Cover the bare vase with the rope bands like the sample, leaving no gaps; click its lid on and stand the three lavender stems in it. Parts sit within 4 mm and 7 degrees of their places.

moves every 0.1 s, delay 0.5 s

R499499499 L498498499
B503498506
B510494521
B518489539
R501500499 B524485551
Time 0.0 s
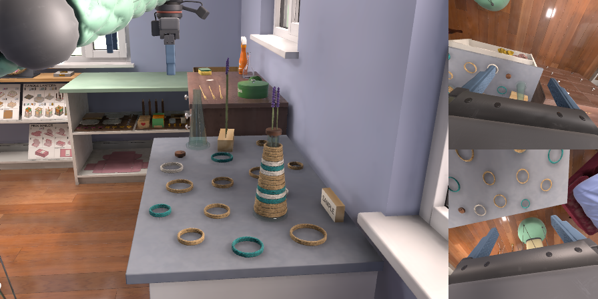C519 R467545526500600500509500400110e430510406 L400546649500600500491500600110e287512703

B527484555
B526485552
B519488539
B509494520
hold
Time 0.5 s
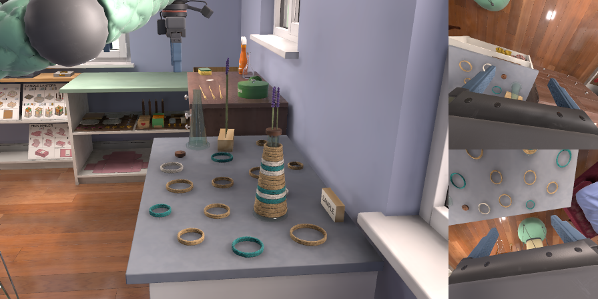C519 R470545538500600500517500401110e440510414 L394546655500600500483500599110e280511701

hold
hold
L501500499
hold
hold
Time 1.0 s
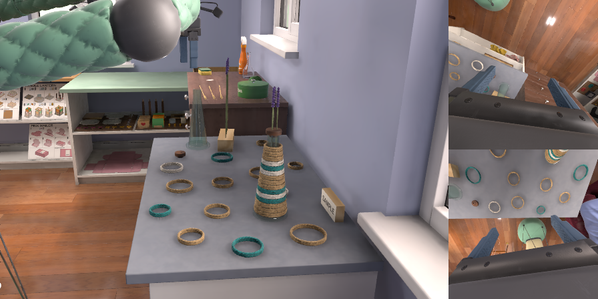C519 R475545557500600500530500405110e463510433 L384546664500600500470500596110e262513694

hold
hold
hold
hold
hold
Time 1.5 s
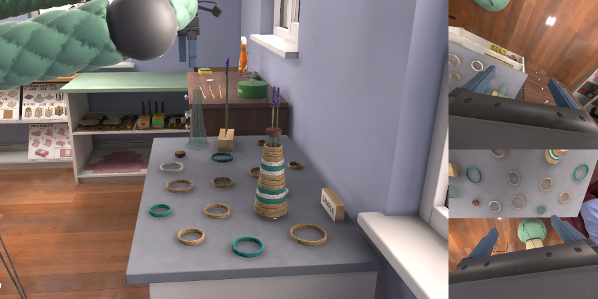C519 R475545558500600500530500405110e464510433 L383546664500600500470500595110e262511694

L499500499
L499501501500501500500
L499504502501502499500
L499506504501503499500e501498500
L499509505501504499500e500499500
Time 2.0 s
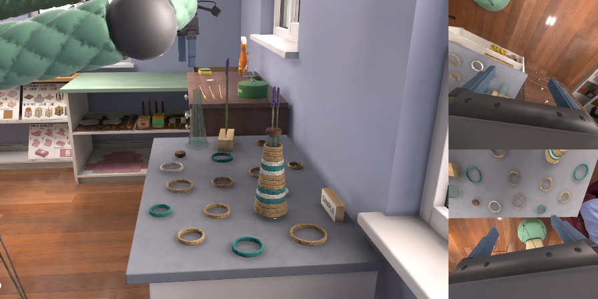C519 R474545558500600500530500405110e463510433 L383546664500600500470500595110e262512694

L499511506501505499500e501500500
L499515507502505499500e501505501
L500517508502506498500e500507501
L501519508502508498500e500510502
L501521509502509498500e500510502
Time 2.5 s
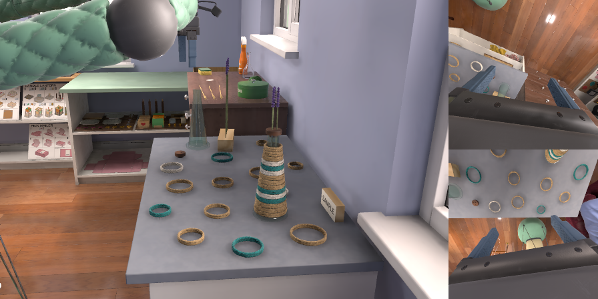C519 R474545558500600500530500405110e463510433 L384549666501600501474500596110e262514694

L501524508503510498500e500512502
L502526507504511498500e503514502
L504528506504512498500e506524504
L507530505504513498500e509537507
L510531504504514498500e512544508
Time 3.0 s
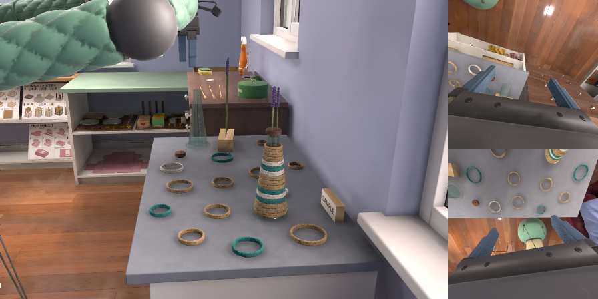C519 R475545558500600500530500405110e463510433 L385558670504600503485498599110e261520695

L512532501505516498500
L514534499505517498500
L516532496506518498500e520548506
L518532492506519498500e523546505
L521532489507521498500e525544504
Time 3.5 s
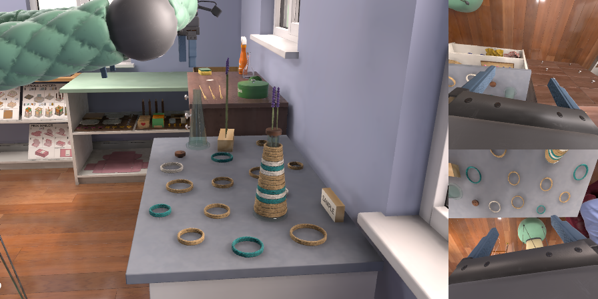C519 R475545557500600500530500405110e463510433 L388571674508599507503493600110e260527696

L523530487508522498500e528539503
L526530483509523499500e531537503
L528528480509524498500e532533502
L528526478509524498500e532529501
L529525475510525498500e534528500
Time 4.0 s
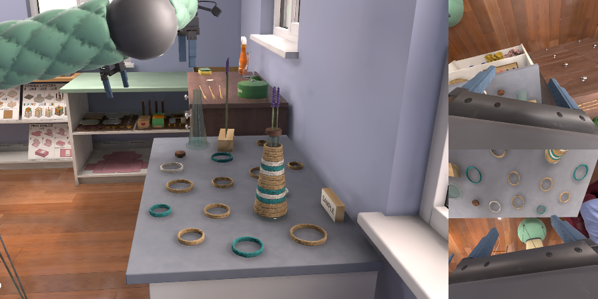C519 R475545558500600500530500405110e463510433 L397591673514598513537482591110e267543698

L530521472511525498500e538524499
L531519469512526499500e538521500
L531516467513527499500e540518499
L531514465514527498500e542516497
L530512465514526498500e540512497
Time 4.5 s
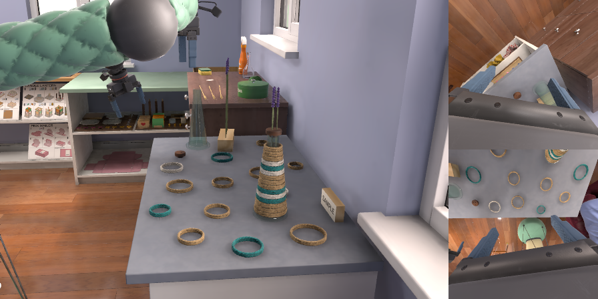C519 R475545558500600500530500405110e463510433 L412606663524595520570469564110e280559699

L528510464514526498500e540509496
L527507463515526498500e541507495
L526505462516526498500e541505495
L525503463516525498500e540500495
L522502463516524498500e538499494
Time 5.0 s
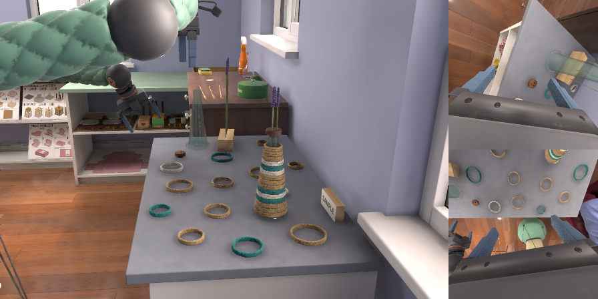C519 R475545558500600500530500405110e463510433 L428616647537589527589457517110e298568699

L520500464516523498500e537496494
L517500465516522499500e535496494
L515499468515521499500e531496494
L514499469515520498500e531494493
L512498472515518498500e529491494
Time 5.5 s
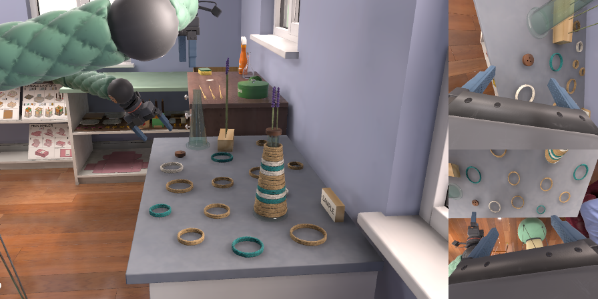C519 R475545558500600500530500405110e463510433 L442620629553580529583458465110e317570697

L510497474514517498500e527491493
L508497475513516498500e525490493
L507498478512514498500e522491494
L506497480512513499500e521491494
L504498483511511499500e518494494
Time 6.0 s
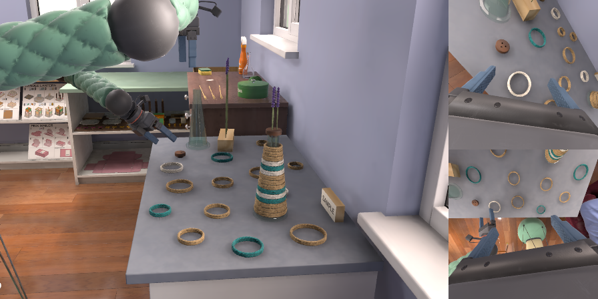C519 R475545558500600500530500405110e463510433 L450621612566570527561471426110e334566694

L503497485509509499500e516494495
L502498487507508499500e512496496
L502498490506506499500e510497497
L501498492505505499500e509496497
L500498494503503500500
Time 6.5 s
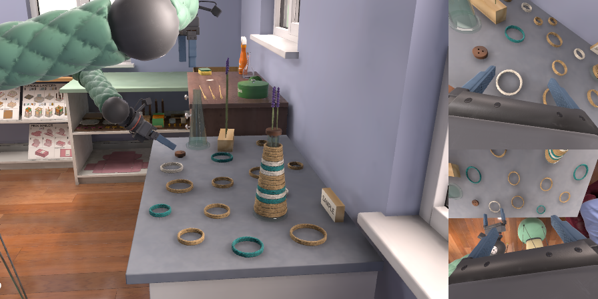C519 R475545558500600500530500405110e463510433 L454620601575562524538489408110e345561691

L500498496501502500500
hold
hold
hold
hold
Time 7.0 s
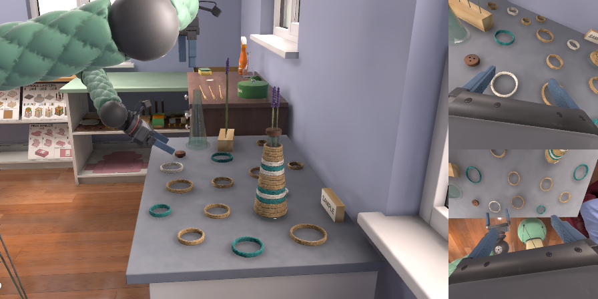C519 R475545558500600500530500405110e463510433 L455620596579558522528499404110e351558689

hold
L499497498
hold
L499497498
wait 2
L506499492501500500500
L514499484
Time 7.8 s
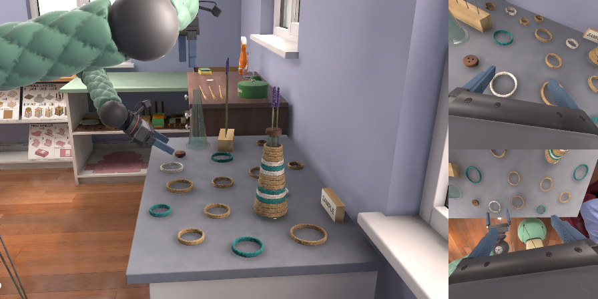C519 R475545558500600500530500405110e463510433 L456620595579558521526499403110e351558689

L524499474
L532500467
L536499460e551507469
L537499458e552505465
L537498456
L536499457
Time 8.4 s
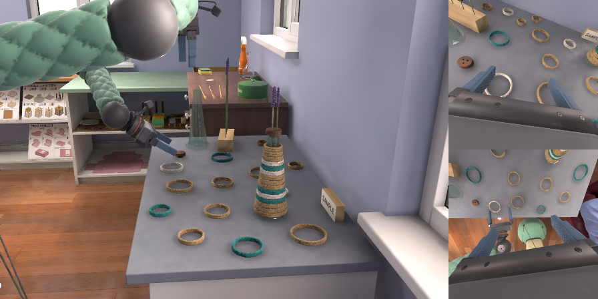C519 R474545558500600500530500405110e463510433 L459620591579557521526500403110e356558687

L536499455
L536499454
L534499453
L533498453e539506454
L531498453e536504454
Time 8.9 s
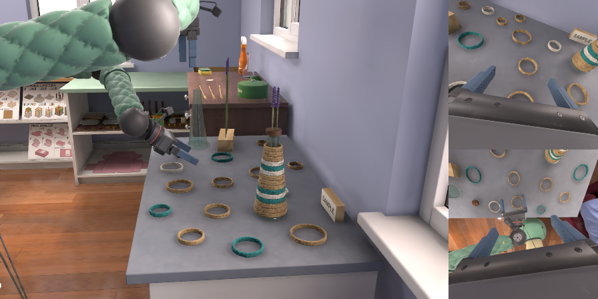C519 R475545558500600500530500405110e463510433 L478620570579558522526500403110e380561671

L529498452
L527498450
L525499449
L523500449
L523501447
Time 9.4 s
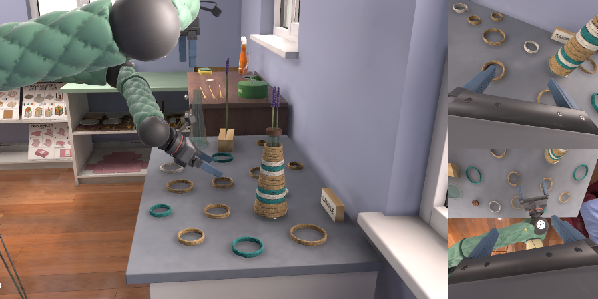C519 R475545557500600500530500405110e463510433 L497621547579558522526501404110e401564649

L524503448
L524504450
L527505453e517507445
L531506455
L537508461
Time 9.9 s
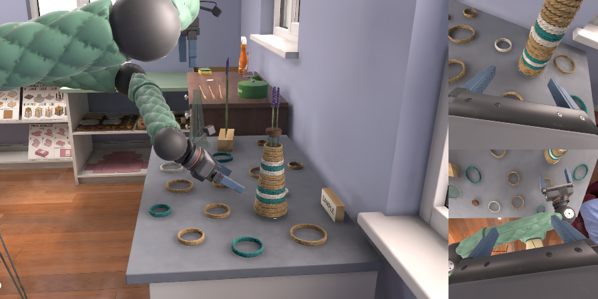C519 R475545557500600500530500405110e463510433 L509621523579558522526501404110e416566625

L542510468
L547509481
L547508494
L542506503
L534505508
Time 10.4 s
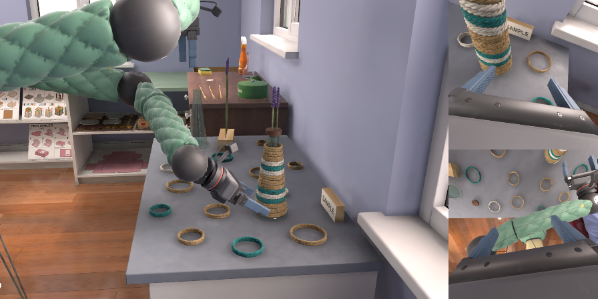C519 R475545557500600500530500405110e463510434 L525625495579558522526501404110e425569597

L526503509
L521502509
L514501506
L510501505
L505500505
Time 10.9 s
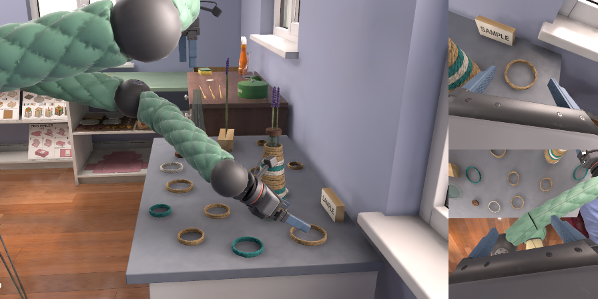C519 R475545557500600500530500405110e463509434 L548630488579558522526501404110e428572575

hold
hold
hold
hold
hold
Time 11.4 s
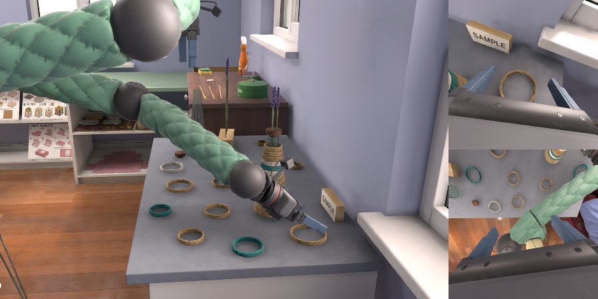C519 R475545557500600500530500405110e463509434 L557632490579558522526501403110e428573569

hold
L498498502
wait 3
L499504501
L498511501
L498519501
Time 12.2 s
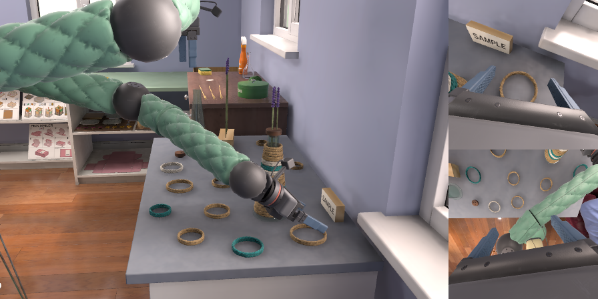C519 R475545557500600500530500405110e463509434 L558632491579557522526500403110e428573569

L498521500e497513482
L498516500
L499508500
L498503501
L498500500
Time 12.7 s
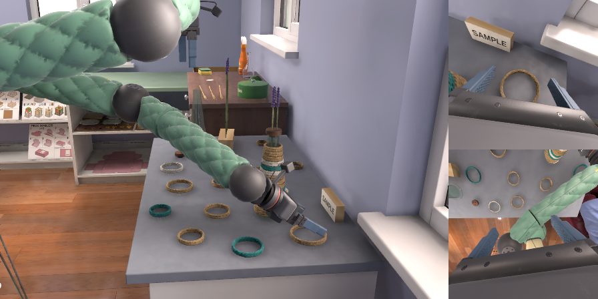C519 R475545557500600500530500405110e463509434 L558635491579557522526500403110e428574569

hold
L498498500500500500475
hold
hold
L499498501
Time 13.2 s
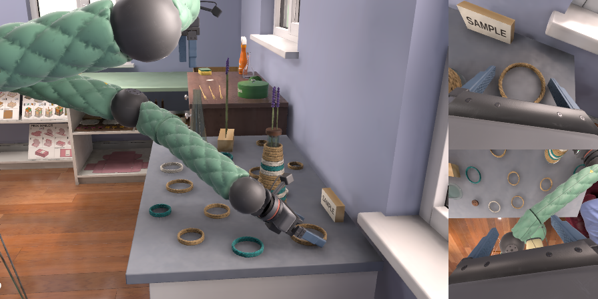C519 R475545557500600500530500405110e463509434 L558642492579557522526500403110e427577566

hold
hold
L498497500
L497489500500500500490
L494478500
L482467499
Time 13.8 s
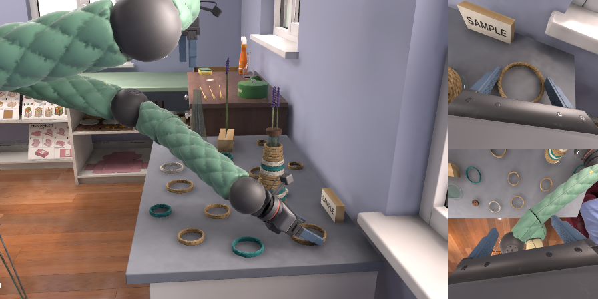C519 R475545557500600500530500405110e463509434 L557642491579557522526500403093e427577566

L469461497
L458460498
L453462500500499500500
L450465504e499487530
L449468507500498500500e498487529
L449469513500498500500
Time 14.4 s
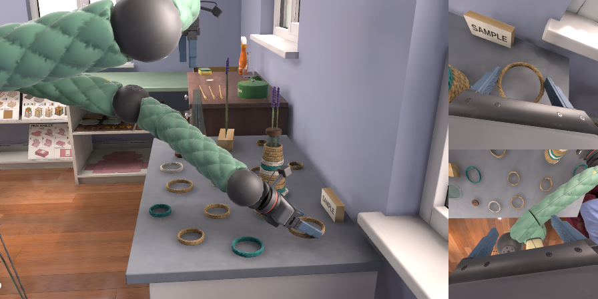C519 R475545557500600500530500405110e463509434 L555635491579557522526501403093e428574571

L448471517500497501500
L449472523500497500500
L451473527500496500500
L453476533500495500500
L455478537500495501500
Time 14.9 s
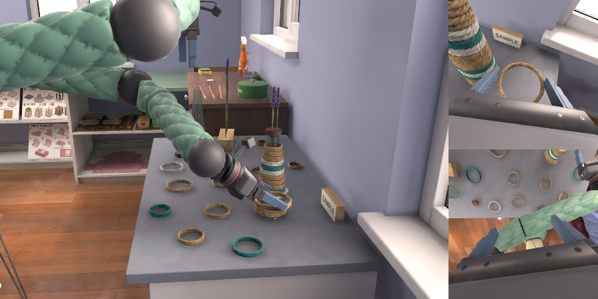C519 R475545557500600500530500405110e463510434 L531617492579557522527500404093e428565589

L458480540500495501500
L460480544501494500500
L462482547501494500500
L464484549500494500500
L467485551500494501500e477493542
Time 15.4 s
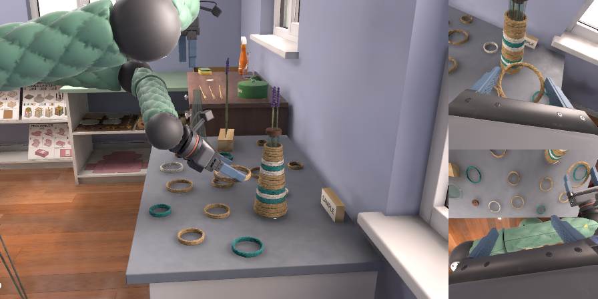C519 R475545557500600500530500405110e463510434 L506604504578557526532500405093e424560609

L468485553500493501500
L471486553500494500500
L473487554500494500500
L475487556500494500500
L478488555500495500500
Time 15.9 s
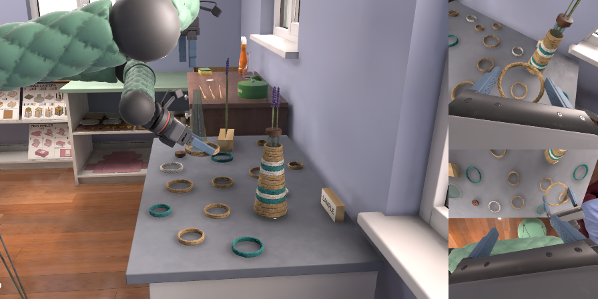C519 R475545557500600500530500405110e463510433 L489595524576557532539500408093e415556630

L480489558501495500500
L482489558501495500500
L484489558500495500500
L487489558500496500500
L490489558500497500500e452492535
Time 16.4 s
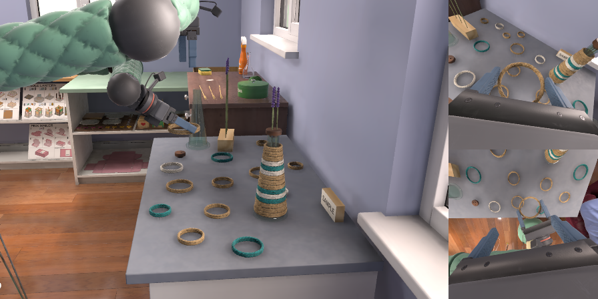C519 R475545557500600500530500405110e463510433 L474589551572557539548500412093e400552652

L493490558500497500500e452492532
L495491558500497500500e453494528
L498492559e453495525
L501491557500498500500
L504491559
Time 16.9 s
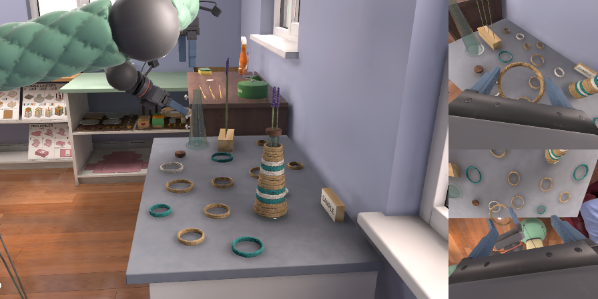C519 R475545557500600500530500405110e463510433 L465583584568557546556500417093e378549674

L506492558
L508494558
L510495557501500500500
L511496555
L513497554e480498506
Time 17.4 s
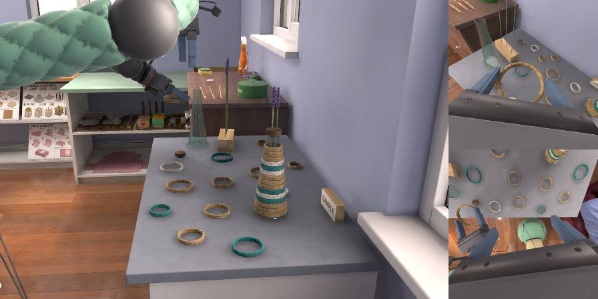C519 R474545558500600500530500405110e463510433 L464579615566557548559500419093e353544689

L513499551
L512499543
L510501536500501500500
L508501527
L505501520
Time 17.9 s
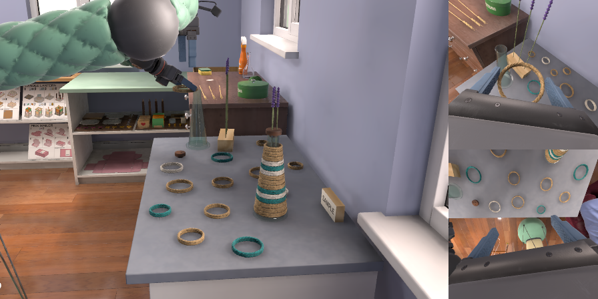C519 R474545558500600500530500405110e463510433 L469577645566557549560500420093e334543696

L504500513
L502499509
L501499504
L500498501
L500498499
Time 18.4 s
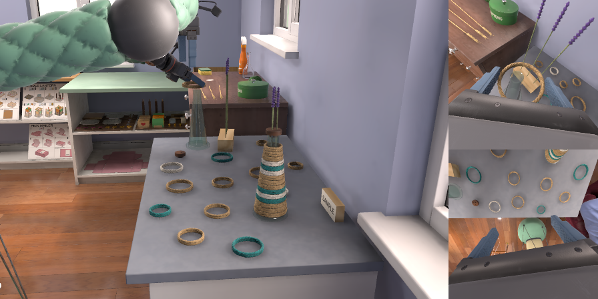C519 R475545558500600500530500405110e463510433 L475578667566558548559500419093e326543698

hold
hold
L499498499
hold
L499498497
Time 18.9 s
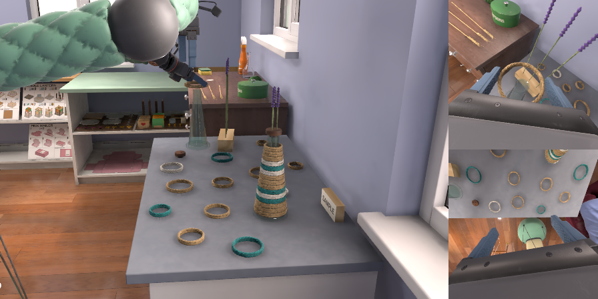C519 R475545558500600500530500405110e463510433 L477579672566557548559500419093e326543698

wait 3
L500507498
L501519497
L501534497e508513498
L501546497e508515498
L500553498e509520497
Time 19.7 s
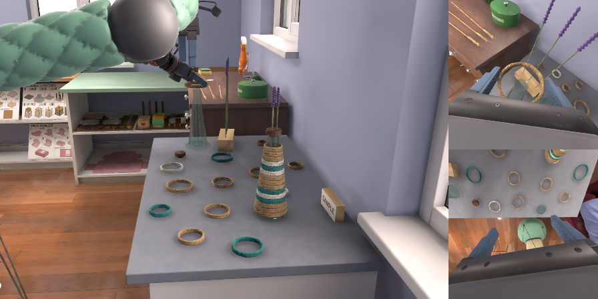C519 R475545558500600500530500405110e463510433 L477579671566557548559500419093e326543698

L500555498e511523496
L499557498500501500500e512523495
L499557498e511523495
L499555499e512524494
L499554499e514524493
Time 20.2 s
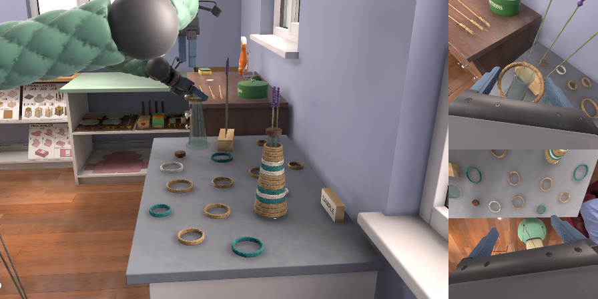C519 R475545558500600500530500405110e463510433 L478595671566557548559500419093e327547698

L499543499
L499533498
L499522499
L499512499500500500517
L499505498
